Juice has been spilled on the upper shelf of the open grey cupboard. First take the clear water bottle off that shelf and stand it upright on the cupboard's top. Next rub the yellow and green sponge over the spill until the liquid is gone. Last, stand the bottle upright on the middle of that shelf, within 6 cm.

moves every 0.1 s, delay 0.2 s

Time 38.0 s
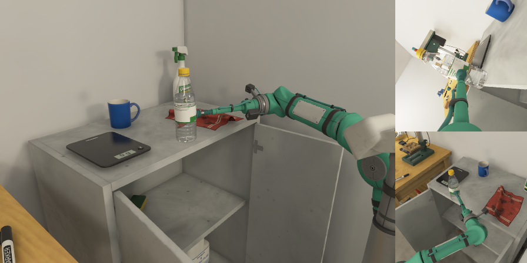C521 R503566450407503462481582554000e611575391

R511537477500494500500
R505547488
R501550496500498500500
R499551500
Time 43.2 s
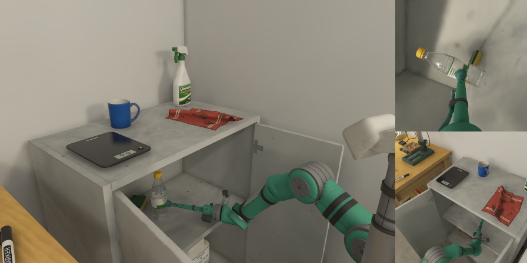C521 R472677502405504532521582553040e583604423

R528488490496499489500
R523486491495499486500
R522485492495500485500
R522485493495500485500
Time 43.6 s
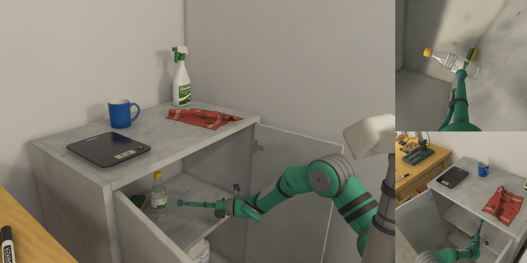C521 R484673497407520531534581549040e594593414

R521487493495499485500
R520487493495500486500
R519487493495500487500
R517488494495500487500
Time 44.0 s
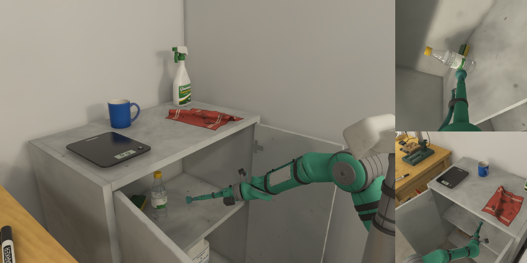C521 R493667494414541529550575543040e601583403

R515491495496500489500
R512493496497499492500
R507496497498499495500
hold
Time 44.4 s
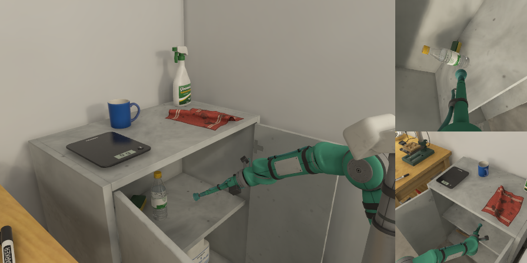C521 R500663492421555526561569539040e605578398

R501499500500500499500
hold
hold
hold
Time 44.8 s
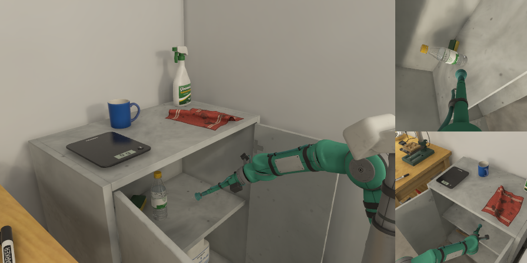C521 R501662492422557526563567539040e605578397

hold
hold
hold
hold
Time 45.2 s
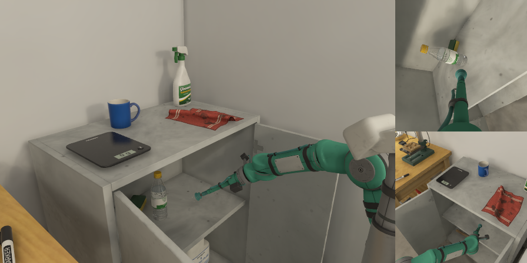C521 R501663492422557526563567539040e605578397

hold
hold
hold
hold
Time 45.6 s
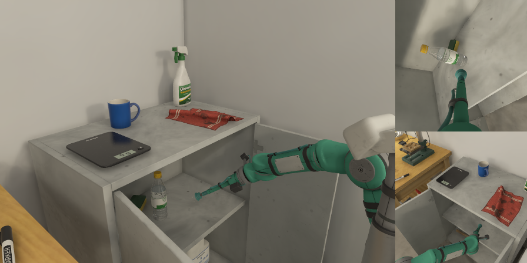C521 R501663492422557526563567539040e605578397

hold
hold
hold
hold
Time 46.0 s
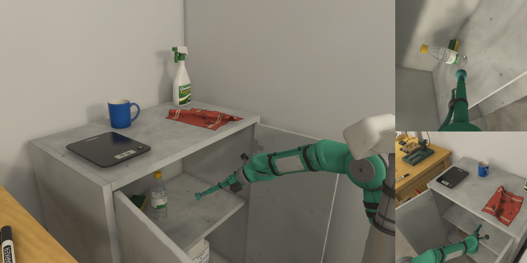C521 R501663492422557526563567539040e605578397

done
